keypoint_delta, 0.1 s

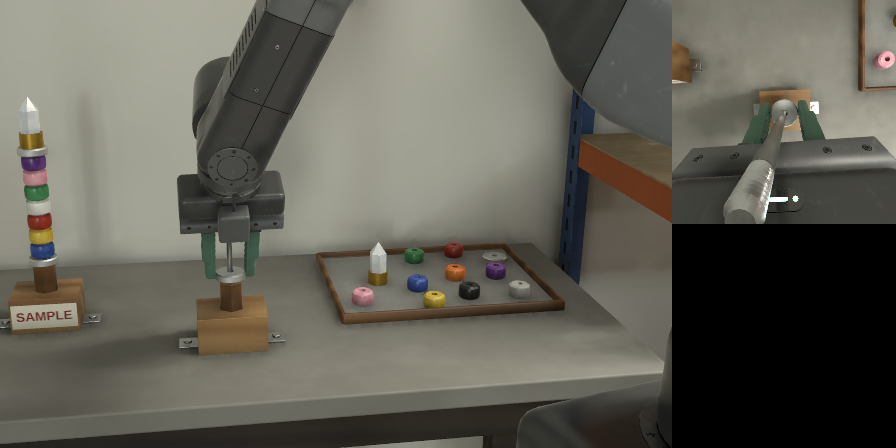R -121 369 984, -8 91 41, 98 0 19, 34. Camera 465, 0 31 95, 100 0 0

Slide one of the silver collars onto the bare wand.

R500501499489501499511501503
